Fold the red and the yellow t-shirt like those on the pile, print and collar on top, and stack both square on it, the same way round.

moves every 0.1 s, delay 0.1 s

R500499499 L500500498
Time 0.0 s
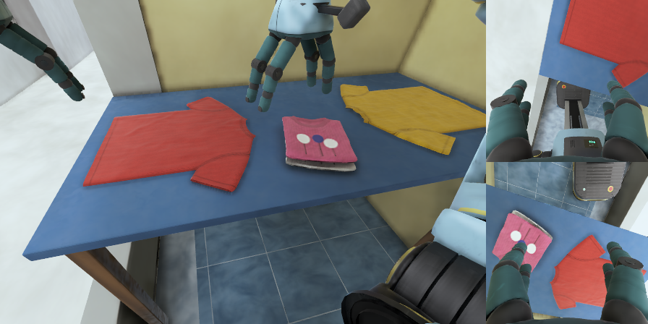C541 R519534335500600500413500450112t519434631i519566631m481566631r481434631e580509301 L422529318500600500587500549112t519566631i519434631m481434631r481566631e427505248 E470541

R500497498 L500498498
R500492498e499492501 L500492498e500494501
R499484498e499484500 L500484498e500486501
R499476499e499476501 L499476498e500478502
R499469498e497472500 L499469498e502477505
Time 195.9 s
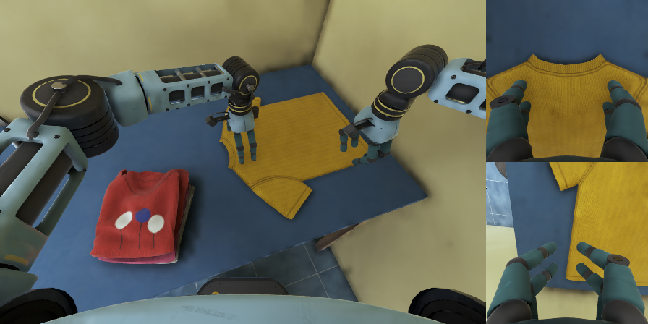C556 R570606329500600499459501591028t519478631i519522631m481522631r481478631e617541269 L497623352500600500470500595112t519566631i519434631m481434631r481566631e437553305 E500556

R504502502500506500500 L500505500
R504502502500506500500 L499505499
R503502502501505500500 L499505499
R503502501501505500500 L499505499
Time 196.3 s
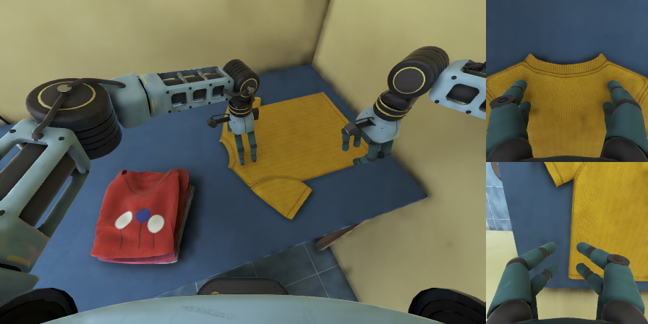C556 R572607330499600499465501594028t519478631i519522631m481522631r481478631e617541269 L497625352500600500470500595112t519566631i519434631m481434631r481566631e438554305 E500556

R503501501500504499500 L499504499
R502500500500503499500 L499503499
R500500500 L499501499
hold
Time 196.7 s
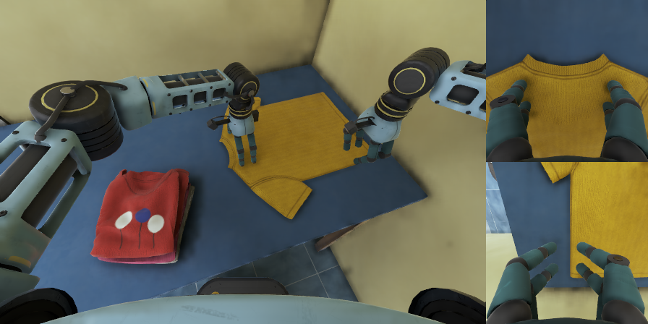C556 R573607331500600499470501595028t519478631i519522631m481522631r481478631e617541269 L497627352500600500470500595112t519566631i519434631m481434631r481566631e439555305 E500556

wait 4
R498499499 L498499499
hold
hold
hold
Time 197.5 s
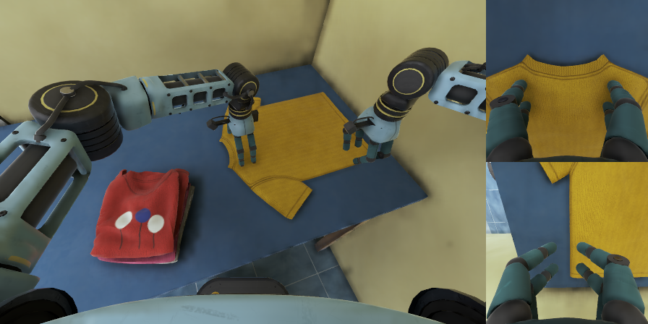C556 R573608331500600500470500595028t519478631i519522631m481522631r481478631e617541269 L497627352500600500470500595112t519566631i519434631m481434631r481566631e438555305 E500556

hold
L499501499
L499503499
L499505499
L499506499
L499505499
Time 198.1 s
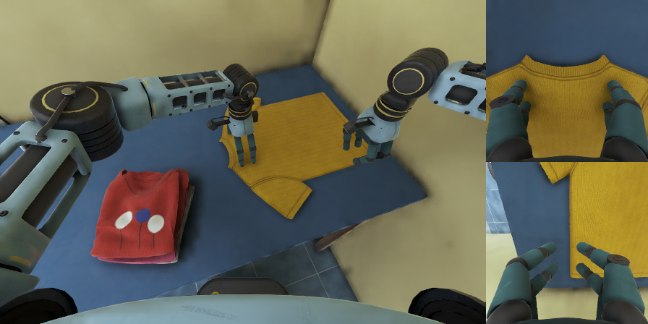C556 R573608331500600500470500595028t519478631i519522631m481522631r481478631e617541269 L497628352500600500470500595112t519566631i519434631m481434631r481566631e439555305 E500556

L499504499
L499503499
L499503499
hold
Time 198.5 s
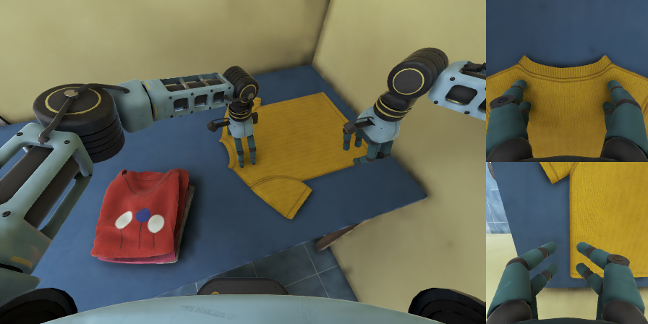C556 R573607331500600500470500595028t519478631i519522631m481522631r481478631e617541269 L497629353500600500470500595112t519566631i519434631m481434631r481566631e439556305 E500556

L499502499
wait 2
L497501497t500499500
L494501495
L490502493
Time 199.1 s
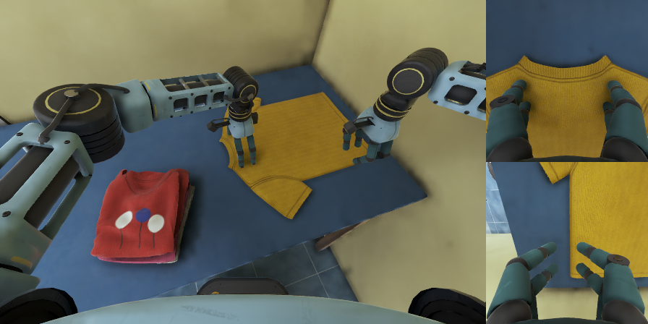C556 R573608331500600500470500595028t519478631i519522631m481522631r481478631e617541269 L497629353500600500470500595112t519566631i519434631m481434631r481566631e439556305 E500556

L488502491r500499500
L487501490i500501501m500501501
L486501490t499499501
L486502490
